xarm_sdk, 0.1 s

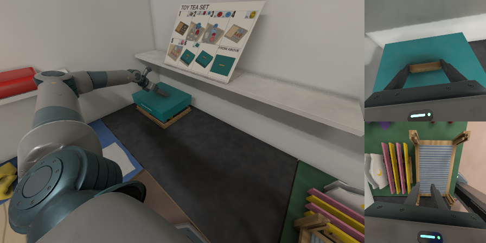R 393 -387 982, 0 3 -100, -98 21 0, 37. L 679 690 921, 71 -5 -70, -7 -100 0, 100. Base. Head 38 42. Camera 120 53 1378, 58 46 -67, 62 -79 0
right.set_servo_cartesian([393.2, -387.0, 982.0, 179.9, 1.6, -102.4])
right.set_gripper_position(243)
left.set_servo_cartesian([678.6, 689.7, 920.9, -179.9, -45.6, -3.9])
left.set_gripper_position(661)
base.move(0.0, 0.0, 0.0)
head.move(38.0, 42.1)

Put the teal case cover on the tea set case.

right.set_servo_cartesian([393.1, -387.3, 982.0, 179.9, 1.7, -102.4])
left.set_servo_cartesian([677.9, 690.0, 906.0, -179.7, -45.6, -4.0])
left.set_gripper_position(596)
base.move(0.2, 0.0, 0.0)
head.move(37.9, 42.1)
